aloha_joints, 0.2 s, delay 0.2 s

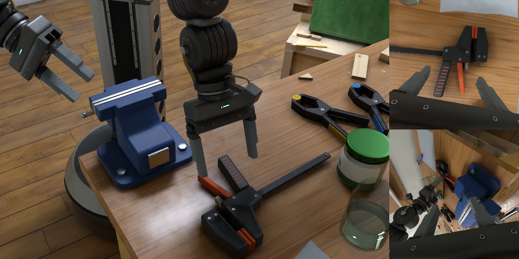R joints 106 -3 -115 68 -13 22 -164, 616 206 177, 11 80 -59, -9 -58 -81, 60. L joints -58 145 29 85 -50 5 -3, 639 483 76, 30 26 -92, 65 -76 0, 92. Torso joints 695. Camera 1180 551 620, -73 -17 -66, -23 97 0
[-1.004, 2.523, 0.510, 1.492, -0.870, 0.095, -0.058, 0.84, 1.850, -0.056, -2.005, 1.195, -0.220, 0.383, -2.870, 0.55, 0.695]

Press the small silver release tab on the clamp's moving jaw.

[-1.113, 2.536, 0.501, 1.392, -0.797, 0.089, -0.083, 0.84, 1.850, -0.056, -2.005, 1.195, -0.220, 0.383, -2.870, 0.55, 0.695]
